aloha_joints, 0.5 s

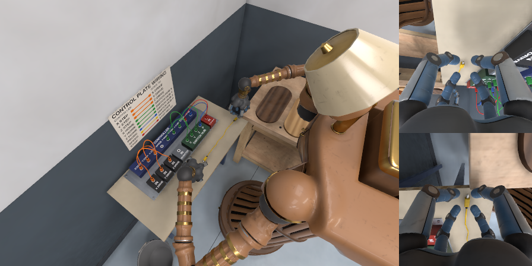R joints 88 78 -110 128 68 -82 -84, 458 -424 57, 0 0 -100, -61 79 0, 42, tips 0 -31 178, 31 0 179, 0 31 179, -31 0 179. L joints 73 60 -106 131 68 -70 -67, 491 118 80, 8 -49 -87, 59 72 -35, 43, tips 0 31 179, 31 0 179, 0 -31 179, -31 0 179. Torso joints 393. Base. Camera 230 510 1221, 28 -46 -84, -86 -50 -1
[1.281, 1.052, -1.858, 2.291, 1.185, -1.221, -1.161, 0.22, 0.000, 0.031, 0.179, 0.031, 0.000, 0.179, 0.000, -0.031, 0.179, -0.031, 0.000, 0.179, 1.541, 1.355, -1.919, 2.228, 1.184, -1.437, -1.472, 0.22, 0.000, -0.031, 0.178, 0.031, 0.000, 0.179, 0.000, 0.031, 0.179, -0.031, 0.000, 0.179, 0.393, 0.000, 0.000, 0.000]

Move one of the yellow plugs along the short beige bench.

[1.281, 1.052, -1.858, 2.292, 1.185, -1.221, -1.161, 0.22, 0.000, 0.031, 0.178, 0.031, 0.000, 0.179, 0.000, -0.032, 0.178, -0.032, 0.000, 0.178, 1.504, 1.299, -1.964, 2.238, 1.108, -1.442, -1.360, 0.22, 0.000, -0.032, 0.179, 0.031, 0.000, 0.179, 0.000, 0.031, 0.179, -0.031, 0.000, 0.179, 0.393, 0.000, 0.000, 0.000]
